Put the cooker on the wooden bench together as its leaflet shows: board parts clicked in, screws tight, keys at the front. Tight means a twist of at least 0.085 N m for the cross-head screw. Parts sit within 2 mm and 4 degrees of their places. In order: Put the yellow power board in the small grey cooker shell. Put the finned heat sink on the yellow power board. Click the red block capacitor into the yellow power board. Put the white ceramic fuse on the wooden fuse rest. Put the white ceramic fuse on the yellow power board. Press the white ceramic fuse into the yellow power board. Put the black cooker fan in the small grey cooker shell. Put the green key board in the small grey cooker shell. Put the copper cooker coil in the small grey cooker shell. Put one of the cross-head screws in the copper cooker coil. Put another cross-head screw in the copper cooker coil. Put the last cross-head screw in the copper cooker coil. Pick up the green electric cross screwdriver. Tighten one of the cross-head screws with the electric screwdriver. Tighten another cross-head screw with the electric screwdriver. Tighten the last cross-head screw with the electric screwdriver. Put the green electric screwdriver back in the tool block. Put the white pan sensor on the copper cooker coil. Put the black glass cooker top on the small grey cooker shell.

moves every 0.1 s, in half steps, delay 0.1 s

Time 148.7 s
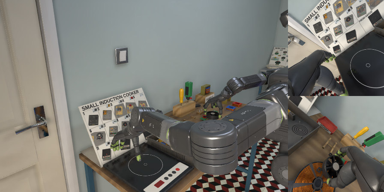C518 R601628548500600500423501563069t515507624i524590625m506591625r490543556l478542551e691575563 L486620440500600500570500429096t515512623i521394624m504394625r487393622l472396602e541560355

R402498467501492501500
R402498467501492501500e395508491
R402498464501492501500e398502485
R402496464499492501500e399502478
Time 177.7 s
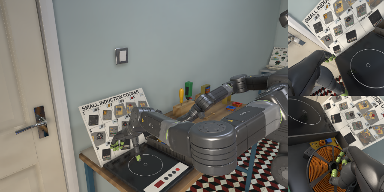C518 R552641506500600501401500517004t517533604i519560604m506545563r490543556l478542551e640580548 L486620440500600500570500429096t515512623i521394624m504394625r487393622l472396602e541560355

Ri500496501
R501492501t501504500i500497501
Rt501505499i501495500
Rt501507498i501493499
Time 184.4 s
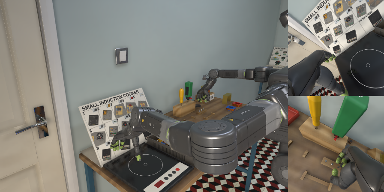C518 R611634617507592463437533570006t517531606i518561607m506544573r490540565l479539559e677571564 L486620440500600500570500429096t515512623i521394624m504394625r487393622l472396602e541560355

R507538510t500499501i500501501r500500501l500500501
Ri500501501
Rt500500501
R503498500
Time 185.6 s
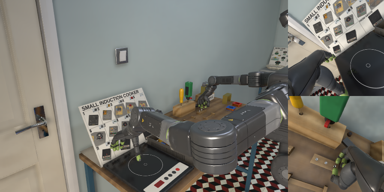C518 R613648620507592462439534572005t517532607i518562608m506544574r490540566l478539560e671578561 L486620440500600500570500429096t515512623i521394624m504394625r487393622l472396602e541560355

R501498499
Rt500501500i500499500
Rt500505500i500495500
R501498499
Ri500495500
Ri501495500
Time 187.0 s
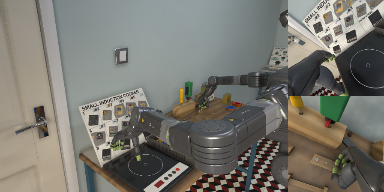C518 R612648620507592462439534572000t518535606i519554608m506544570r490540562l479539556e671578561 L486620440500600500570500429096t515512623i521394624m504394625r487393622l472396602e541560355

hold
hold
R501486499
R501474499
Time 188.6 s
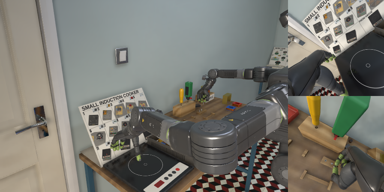C518 R608633610510592463435534568000t518535606i519554608m506544568r490541561l479540555e680570564 L486620440500600500570500429096t515512623i521394624m504394625r487393622l472396602e541560355

R451498401499482499500e504494501
R453498402499482499500e496494501
R450498402499482501500e489498500
R451498403499482501500t500504498m500500499e484502499
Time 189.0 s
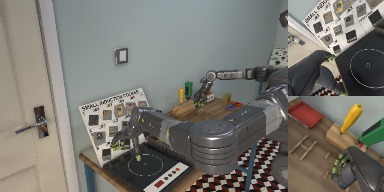C518 R598632590515592465427534559000t518535606i519554608m506544568r490541561l479540555e682569564 L486620440500600500570500429096t515512623i521394624m504394625r487393622l472396602e541560355

R453498402499482501500i500497499r499501499l500500499e476502499
R451498401500482500500m500500498e469502498
R451498401500482500500t500503498i500498499m500500499e462504496
R451498403497482500500e457504495
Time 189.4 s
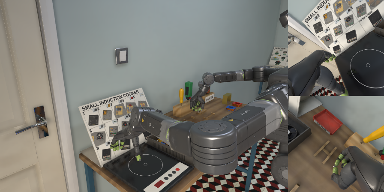C518 R588632570519592467420534550000t517536606i519554608m506544567r490542560l478540554e677570564 L486620440500600500570500429096t515512623i521394624m504394625r487393622l472396602e541560355

R453498402497480500500m500500501l501500501
R451498403499480501500t500502499r500500501
R451498403500482500500
R453498402500482500500
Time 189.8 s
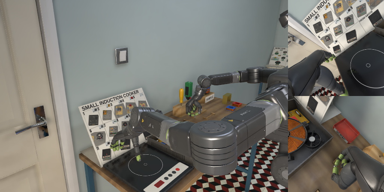C518 R577632547524592470414535536000t517536606i519555608m506544567r490542560l479540555e665571562 L486620440500600500570500429096t515512623i521394624m504394625r487393622l472396602e541560355

R453498402500482500500e437500481
R453498402499482501500e436500477
R453496405499482501500e434502473
R454498403500482500500e433504469
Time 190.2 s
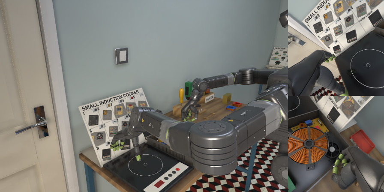C518 R569632530527592472410535526000t517536606i519555608m506544567r490542561l479540555e655571558 L486620440500600500570500429096t515512623i521394624m504394625r487393622l472396602e541560355

R453498402501482501500e427504463
R453498405501482501500e428504459
R451496403499482501500e428504453
R453498402499482501500e428504448
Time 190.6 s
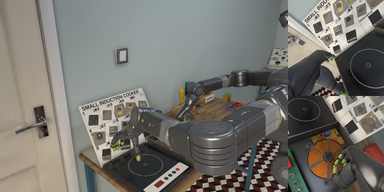C518 R559633510531592477407535514000t517536606i519554608m506544567r490542561l479540555e641572551 L486620440500600500570500429096t515512623i521394624m504394625r487393622l472396602e541560355

R456496405499484501500
R456498408500484500500
R462498422500486500500
R473498441500488503500
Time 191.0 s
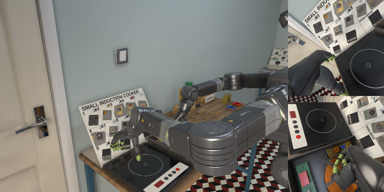C518 R549632490534592480406535503000t517536606i519554608m506544567r490542561l479540555e627573539 L486620440500600500570500429096t515512623i521394624m504394625r487393622l472396602e541560355

R488496466
hold
R503498500
R501498501500500500500
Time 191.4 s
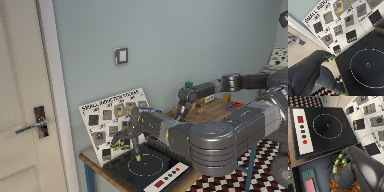C518 R547632484534592481406534499000t517536606i519554608m506544567r490542561l479540555e622574533 L486620440500600500570500429096t515512623i521394624m504394625r487393622l472396602e541560355

hold
hold
R503510500
R504520501
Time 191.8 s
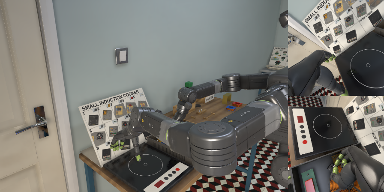C518 R546632484534592481406534499000t517536606i519554608m506544567r490542561l479540555e622574533 L486620440500600500570500429096t515512623i521394624m504394625r487393622l472396602e541560355

R504526501
R503522503
R501518501
R503514500
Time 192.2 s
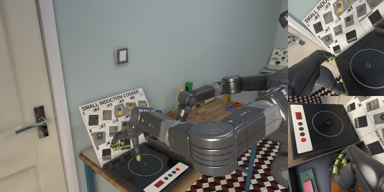C518 R547638485534592481406534499000t517536606i519554608m506544567r490542561l479540555e623577532 L486620440500600500570500429096t515512623i521394624m504394625r487393622l472396602e541560355

R503510500
R503506500
R501504501
R503502500
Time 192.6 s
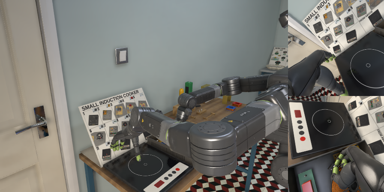C518 R547640485534592481406534499000t517536606i519554608m506544567r490542561l479540555e623578532 L486620440500600500570500429096t515512623i521394624m504394625r487393622l472396602e541560355

hold
hold
hold
hold
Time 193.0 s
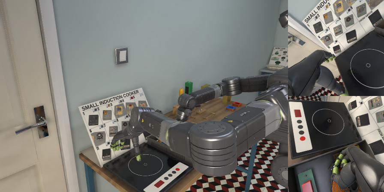C518 R547640485534592481406534499000t517536606i519554608m506544567r490542561l479540555e623578532 L486620440500600500570500429096t515512623i521394624m504394625r487393622l472396602e541560355

hold
R503500500
R503502500
R503502500
R501502501e496494496
hold
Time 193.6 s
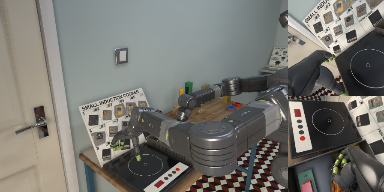C518 R547641485534592481406534499000t517536606i519554608m506544567r490542561l479540555e623579532 L486620440500600500570500429096t515512623i521394624m504394625r487393622l472396602e541560355

hold
hold
hold
hold
R503496500i501497498r500500499
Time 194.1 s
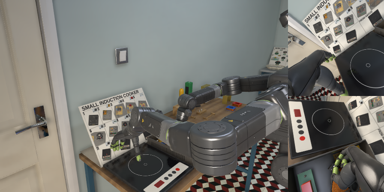C518 R547641485534592481406534499000t517535606i519554607m506544567r490542561l479540555e623578532 L486620440500600500570500429096t515512623i521394624m504394625r487393622l472396602e541560355

R503492500l500500499
Rm500500499
Ri500498499
Rm500500501
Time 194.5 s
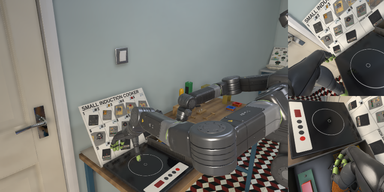C518 R547640485534592481406534499000t517535606i519554607m506544567r490542560l478540554e623577532 L486620440500600500570500429096t515512623i521394624m504394625r487393622l472396602e541560355

Rm500500501
Rl501500501
R501496501
hold
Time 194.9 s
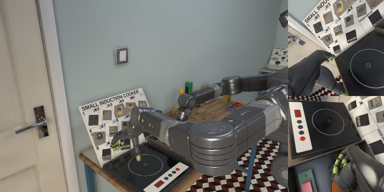C518 R547640485534592481406534499000t517535606i519554607m506544568r490542560l478540554e623577532 L486620440500600500570500429096t515512623i521394624m504394625r487393622l472396602e541560355

R501500501
R503504500
R503506500
R503506500
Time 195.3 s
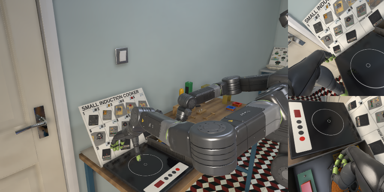C518 R546640485534592481406534499000t517535606i519554607m506544568r490542560l479540555e623577532 L486620440500600500570500429096t515512623i521394624m504394625r487393622l472396602e541560355

hold
hold
Rt501503500
Rt501503499
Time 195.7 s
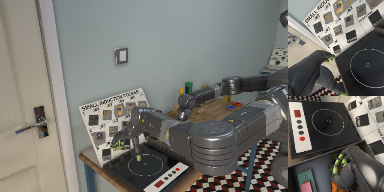C518 R546640485534592481406534499000t517535606i519554607m506544568r490542560l479540555e623577532 L486620440500600500570500429096t515512623i521394624m504394625r487393622l472396602e541560355

Rm500500499l500500499
Rt500504499r500500499
hold
hold
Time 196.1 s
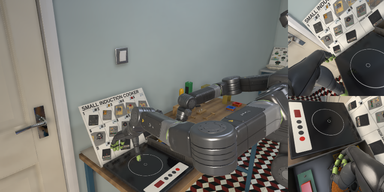C518 R546640485534592481406534499000t518535606i519554607m507544567r490542559l478540554e623578532 L486620440500600500570500429096t515512623i521394624m504394625r487393622l472396602e541560355

R503500500
R503496500
hold
Rt500503499
hold
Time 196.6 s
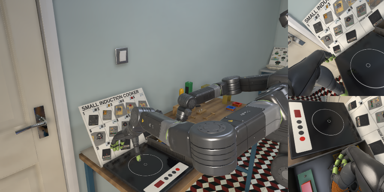C518 R546640485534592481406534499000t518535606i519554607m507544567r490542559l478540554e623577532 L486620440500600500570500429096t515512623i521394624m504394625r487393622l472396602e541560355

Rm500500501r500500501
Rl500500501
hold
R503498497
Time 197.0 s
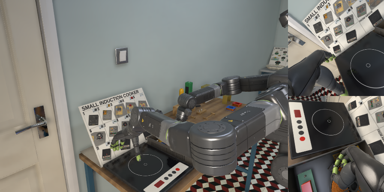C518 R546640485534592481406534499000t518535606i519554607m507544567r490541560l478540554e623577532 L486620440500600500570500429096t515512623i521394624m504394625r487393622l472396602e541560355

R503500497
R503504497
R503506500
R503506500
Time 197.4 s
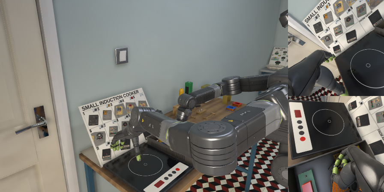C518 R547640484534592481406534499000t518535606i519553607m507544568r490542560l478540555e622577532 L486620440500600500570500429096t515512623i521394624m504394625r487393622l472396602e541560355

hold
hold
Ri500500501l501500500
Rt500504498
Ri500499500m500500499r500500499l501500499
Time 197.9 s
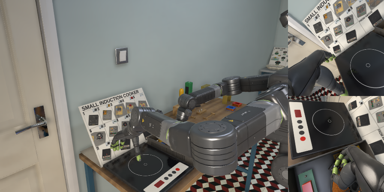C518 R547641484534592481406534499000t518534606i519553607m507544568r490542560l478540555e622578532 L486620440500600500570500429096t515512623i521394624m504394625r487393622l472396602e541560355

hold
hold
R501500501
R501496501
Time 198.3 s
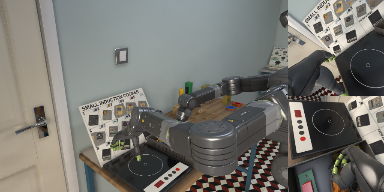C518 R547641484534592481406534499000t518534606i519553607m507544567r490541559l479540554e622578532 L486620440500600500570500429096t515512623i521394624m504394625r487393622l472396602e541560355

R501494501
Ri500499500
hold
Rm500500501l500500501
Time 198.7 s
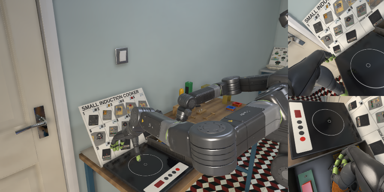C518 R546640484534592481406534499000t517535606i519554607m507544567r490541559l479540554e622577532 L486620440500600500570500429096t515512623i521394624m504394625r487393622l472396602e541560355

Rr500500501
R503498500
R504498501
R504502501
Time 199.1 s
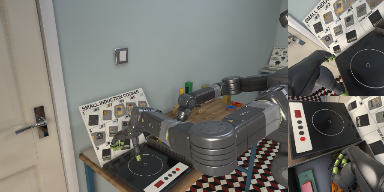C518 R546640484534592481406534499000t517536606i519554608m507543567r490541560l478540555e622577532 L486620440500600500570500429096t515512623i521394624m504394625r487393622l472396602e541560355

R504504501
R503504500
R503502500
R503502500
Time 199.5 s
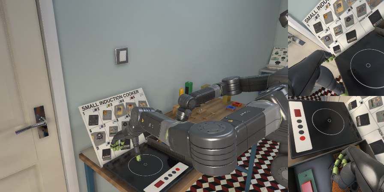C518 R547641485534592481406534499000t517536606i519554608m507543567r490541560l478540555e623578532 L486620440500600500570500429096t515512623i521394624m504394625r487393622l472396602e541560355

hold
hold
hold
hold
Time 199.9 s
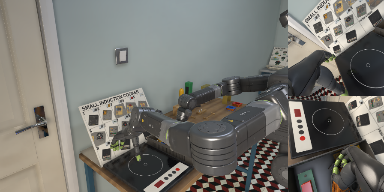C518 R547641485534592481406534499000t517535606i519554608m507543567r490541560l478540555e623578532 L486620440500600500570500429096t515512623i521394624m504394625r487393622l472396602e541560355

R503496500i501497499r500500499
R503492500m500501499l500500499
R503492500t501503499
Ri500498499
Rm500500501l501500500
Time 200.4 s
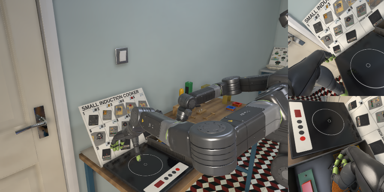C518 R547640485534592481406534499000t517535606i519554608m507544567r490541560l478540554e623578532 L486620440500600500570500429096t515512623i521394624m504394625r487393622l472396602e541560355

Rr500500501l501500501
hold
R500498500
hold
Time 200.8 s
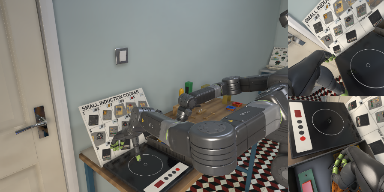C518 R547640485534592481406534499000t518536606i519554608m507544568r490541560l479540555e623578532 L486620440500600500570500429096t515512623i521394624m504394625r487393622l472396602e541560355

R499500499
R501504499
R503504500
R503504500
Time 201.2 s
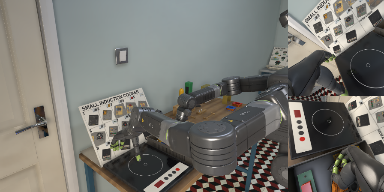C518 R546641484534592481406534499000t518536606i519554608m507544568r490541560l479540555e622578532 L486620440500600500570500429096t515512623i521394624m504394625r487393622l472396602e541560355

hold
hold
Rt500503499
hold
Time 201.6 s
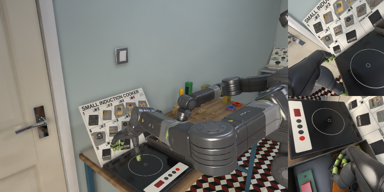C518 R546642485534592481406534499000t518535606i519554608m507544568r490541560l479540555e622578531 L486620440500600500570500429096t515512623i521394624m504394625r487393622l472396602e541560355

hold
R503500500
R503502500
hold
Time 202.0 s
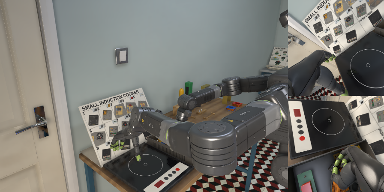C518 R546642485534592481406534499000t518535607i519554608m507544568r490541560l479540555e623578531 L486620440500600500570500429096t515512623i521394624m504394625r487393622l472396602e541560355

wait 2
Rt500502499i500499499
Rt500501500i500500501
Rt500499500i500501500
Rt500498500i500502500
Rt500497500i500503499
Rt500496500i499503500
Rt500499500i499505500m500500502r500500502l500500502
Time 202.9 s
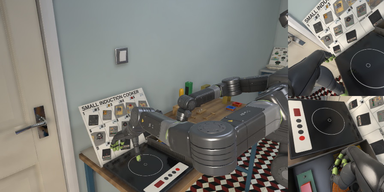C518 R546642484534592481406534499003t518532607i519557608m507544568r490541560l479540555e623579531 L486620440500600500570500429096t515512623i521394624m504394625r487393622l472396602e541560355

Rt500501500m500499504r500499503l500499503
R501488501t500502500i500502500m500499505r500499504
R501470501r500499503l500499502
R503456500l500500502
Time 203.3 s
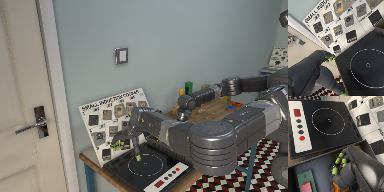C518 R546641485534592481406534499003t517533607i518560608m507543572r490540564l479539558e623578531 L486620440500600500570500429096t515512623i521394624m504394625r487393622l472396602e541560355

R503452500m500500502r500500501
R503462500r500500501
R503478500
hold
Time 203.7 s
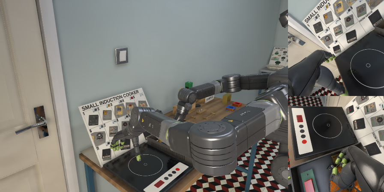C518 R546633484534592481406534499003t518533607i518560608m507543574r490540566l478539559e622574533 L486620440500600500570500429096t515512623i521394624m504394625r487393622l472396602e541560355

hold
hold
R504480507500504500500e500482506
R512464520500508500500
R526470548500520500500
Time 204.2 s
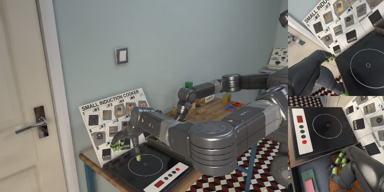C518 R546632485534592481406534500003t518533607i518560608m507543574r490540566l478539559e622573533 L486620440500600500570500429096t515512623i521394624m504394625r487393622l472396602e541560355

R543488577500530500500
R550500595500536500500
R550502598500536500500
R551502597500536500500e567494551
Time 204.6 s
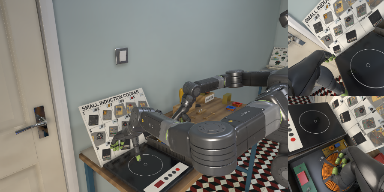C518 R553628498529592475408534517003t518533607i518560608m507543574r490540566l478539559e632571544 L486620440500600500570500429096t515512623i521394624m504394625r487393622l472396602e541560355

R551502594500536500500e567490545
R550500595500538500500
R551502597501538499500i500501500
R551502597501538499500
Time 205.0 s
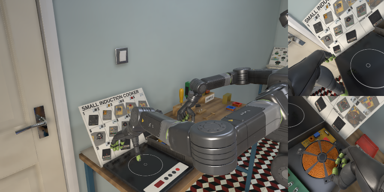C518 R563629521520592468417534544003t518533607i518560608m507543574r490540566l478539559e650570556 L486620440500600500570500429096t515512623i521394624m504394625r487393622l472396602e541560355

R553502595500538500500
R551502597500536500500e563494524
R553502595500536500500e561492520
R551500594500536500500e557494516
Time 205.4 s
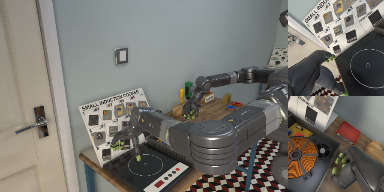C518 R572630538513592464429534562003t518534607i518561608m507543574r490540566l478539559e660570560 L486620440500600500570500429096t515512623i521394624m504394625r487393622l472396602e541560355

R550500592500536500500t500499500e553496512
R551502594500538500500e551494510
R550502595500538500500
R551502597501538499500
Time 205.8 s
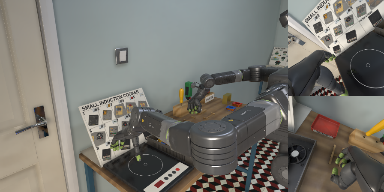C518 R581630557503592462448534578004t517533606i518561608m507543574r490540566l478539559e672568563 L486620440500600500570500429096t515512623i521394624m504394625r487393622l472396602e541560355

R551502594501536499500
R551502594500536500500
R551502594500536500500
R551502594500538500500
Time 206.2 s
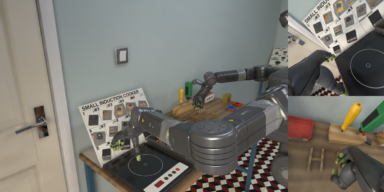C518 R590631577493592462471534589004t517533606i518561608m507543574r490540566l478539559e680569564 L486620440500600500570500429096t515512623i521394624m504394625r487393622l472396602e541560355

R551502594501538501500e518494501
R551502594501538501500e513492501
R551500594501536499500
R548506588501536499500
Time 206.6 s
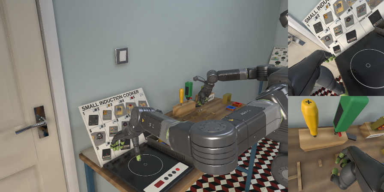C518 R600632597483592465495534594004t517533606i518561608m507543574r490540566l478539559e684568565 L486620440500600500570500429096t515512623i521394624m504394625r487393622l472396602e541560355

R543512577500532500500
R529530550501522501500
R513540521
R504532504
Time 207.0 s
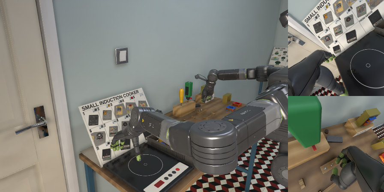C518 R608635613476592470516534593004t517533606i518561608m507543574r490540566l478539559e683569564 L486620440500600500570500429096t515512623i521394624m504394625r487393622l472396602e541560355

hold
hold
R501498499
R501500499
